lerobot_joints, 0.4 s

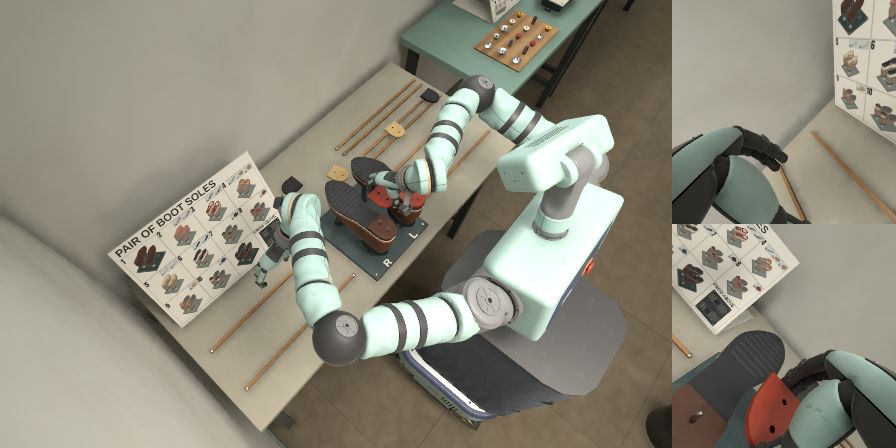R joints 117 24 -69 106 113 -127 148, 437 98 233, 1 -1 -100, 100 2 1, 60, tips 13 3 105, 18 76 105, 3 76 105. L joints 122 88 -106 106 125 -127 173, 509 422 215, 3 -1 -100, 0 -100 1, 67, tips 13 0 105, 17 -79 105, 4 -79 106. Torso joints 158. Base. Camera 137 604 1158, 32 -35 -88, -74 -67 -1
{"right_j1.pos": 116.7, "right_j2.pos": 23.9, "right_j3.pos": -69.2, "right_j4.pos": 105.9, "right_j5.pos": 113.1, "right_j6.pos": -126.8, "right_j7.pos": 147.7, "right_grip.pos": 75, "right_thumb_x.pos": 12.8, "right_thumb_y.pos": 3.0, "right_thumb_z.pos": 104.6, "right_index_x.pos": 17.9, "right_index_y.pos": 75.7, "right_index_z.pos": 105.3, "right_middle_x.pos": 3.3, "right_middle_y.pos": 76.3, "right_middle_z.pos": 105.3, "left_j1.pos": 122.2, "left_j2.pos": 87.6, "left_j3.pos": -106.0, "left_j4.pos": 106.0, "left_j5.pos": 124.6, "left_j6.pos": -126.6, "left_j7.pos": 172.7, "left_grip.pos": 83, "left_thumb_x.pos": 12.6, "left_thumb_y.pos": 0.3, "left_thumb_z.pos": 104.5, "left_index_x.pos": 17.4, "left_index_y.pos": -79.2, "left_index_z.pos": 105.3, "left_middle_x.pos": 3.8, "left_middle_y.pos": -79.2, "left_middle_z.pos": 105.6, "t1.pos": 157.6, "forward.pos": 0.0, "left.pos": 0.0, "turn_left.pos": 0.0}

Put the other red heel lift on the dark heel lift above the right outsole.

{"right_j1.pos": 122.5, "right_j2.pos": 14.9, "right_j3.pos": -71.8, "right_j4.pos": 102.2, "right_j5.pos": 116.4, "right_j6.pos": -126.2, "right_j7.pos": 155.7, "right_grip.pos": 56, "right_thumb_x.pos": 13.4, "right_thumb_y.pos": 14.3, "right_thumb_z.pos": 104.6, "right_index_x.pos": 17.7, "right_index_y.pos": 67.7, "right_index_z.pos": 105.4, "right_middle_x.pos": 3.2, "right_middle_y.pos": 72.3, "right_middle_z.pos": 105.2, "left_j1.pos": 122.3, "left_j2.pos": 87.4, "left_j3.pos": -106.1, "left_j4.pos": 106.0, "left_j5.pos": 124.7, "left_j6.pos": -126.7, "left_j7.pos": 172.8, "left_grip.pos": 83, "left_thumb_x.pos": 13.2, "left_thumb_y.pos": 0.2, "left_thumb_z.pos": 104.5, "left_index_x.pos": 17.3, "left_index_y.pos": -79.6, "left_index_z.pos": 105.2, "left_middle_x.pos": 3.9, "left_middle_y.pos": -79.2, "left_middle_z.pos": 105.6, "t1.pos": 157.6, "forward.pos": 0.1, "left.pos": -0.1, "turn_left.pos": 0.0}
